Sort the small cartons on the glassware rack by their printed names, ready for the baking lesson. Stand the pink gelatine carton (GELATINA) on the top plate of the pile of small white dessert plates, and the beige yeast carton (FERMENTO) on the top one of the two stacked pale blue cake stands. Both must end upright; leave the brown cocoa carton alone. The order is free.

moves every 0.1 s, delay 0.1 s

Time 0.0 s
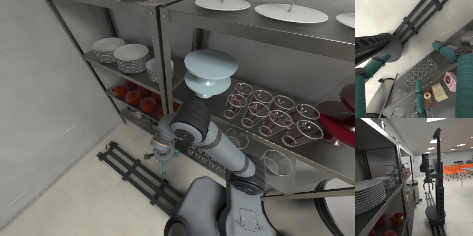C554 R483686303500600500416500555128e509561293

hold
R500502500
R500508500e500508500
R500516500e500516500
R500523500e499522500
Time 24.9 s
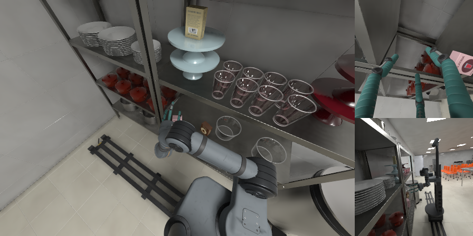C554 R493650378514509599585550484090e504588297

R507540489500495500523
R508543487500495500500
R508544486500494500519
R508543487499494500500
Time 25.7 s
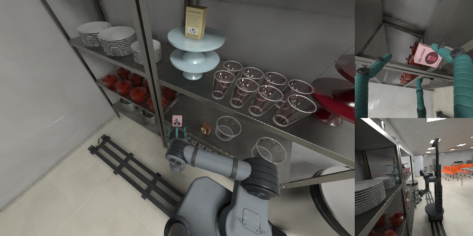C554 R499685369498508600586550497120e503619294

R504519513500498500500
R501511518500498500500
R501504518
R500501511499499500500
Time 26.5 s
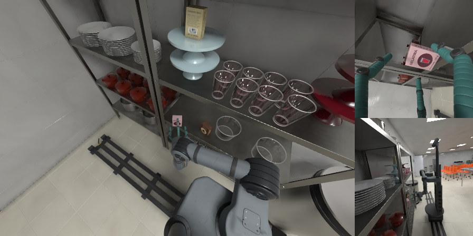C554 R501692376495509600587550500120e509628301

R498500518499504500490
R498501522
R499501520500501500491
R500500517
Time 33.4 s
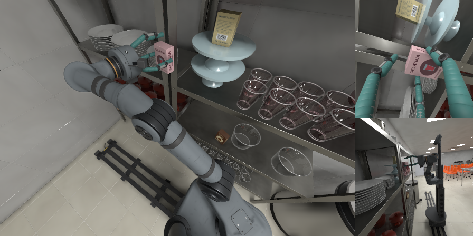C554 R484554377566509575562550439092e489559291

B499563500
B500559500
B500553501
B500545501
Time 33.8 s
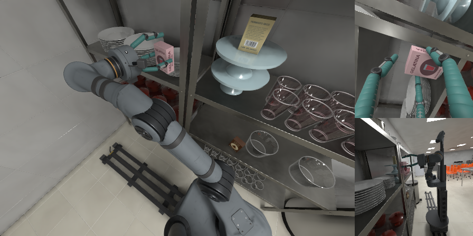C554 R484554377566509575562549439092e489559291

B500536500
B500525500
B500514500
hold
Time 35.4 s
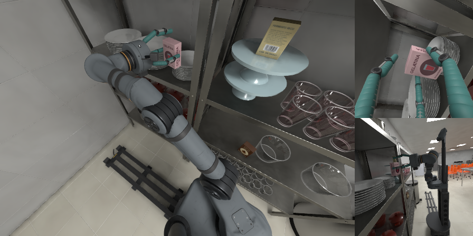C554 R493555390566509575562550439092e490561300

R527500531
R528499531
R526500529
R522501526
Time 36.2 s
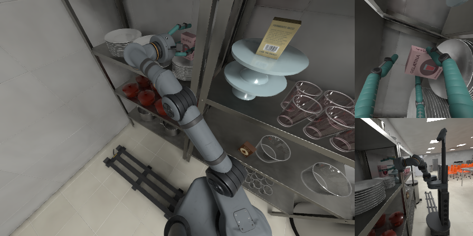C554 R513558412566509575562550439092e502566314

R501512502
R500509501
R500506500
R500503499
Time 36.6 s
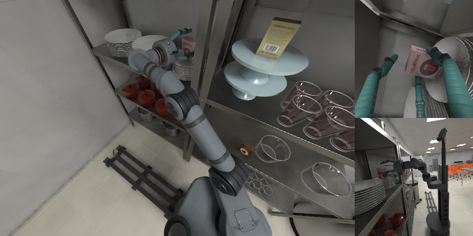C554 R514563413566508575562550440092e505566315

R500503499
hold
R500503501
hold
R500500501500500500500
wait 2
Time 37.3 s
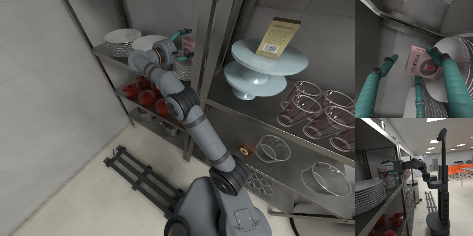C554 R514563413566508575562550440092e505566315

hold
hold
R500501500500500500518
hold
hold
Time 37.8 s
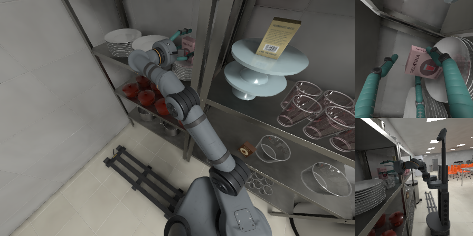C554 R514563413566508575562550440093e505566315

hold
hold
hold
R498500497
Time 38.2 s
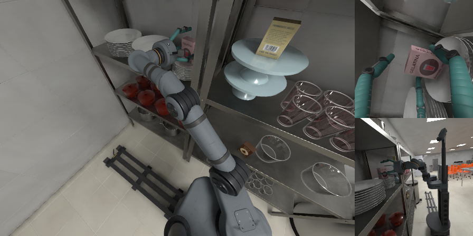C554 R514563413566508575562550440110e505566315

R492501490499500500500
R484501482
R477500474
R473500469
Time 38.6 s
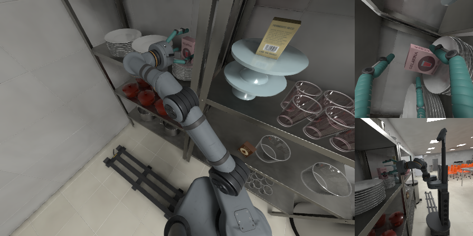C554 R509563408566508575563550440110e503565312

R470500466
R469500465
R469500467
R472500469
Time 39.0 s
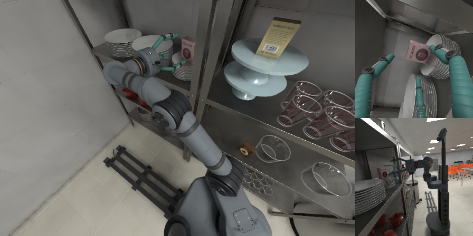C554 R496563393565508575563550440110e497561304

R477500473
R482500479
R490500489
R498500497500501500500
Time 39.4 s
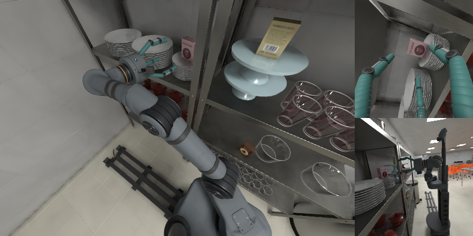C554 R487563382565508575563550440110e489561297

hold
R500500501
hold
hold
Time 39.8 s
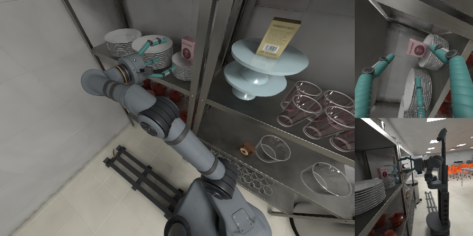C554 R487563382566509575562550439110e488561297

hold
hold
hold
hold
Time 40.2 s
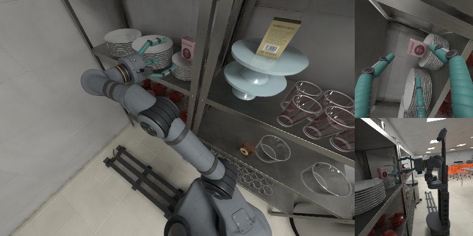C554 R487563382566509575562550439110e488561297

hold
hold
hold
hold
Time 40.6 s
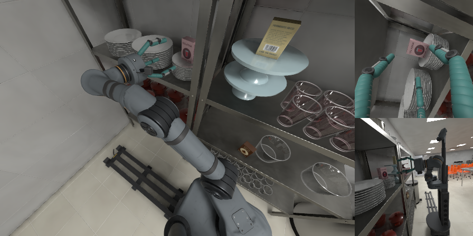C554 R487563382566509575562550439110e488561297

hold
hold
hold
hold
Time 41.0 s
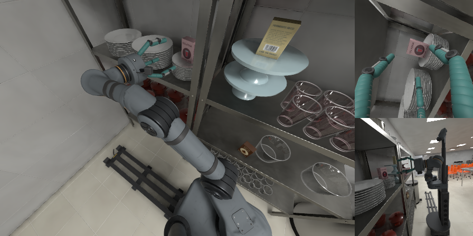C554 R487563382566509575562550439110e488561297

done
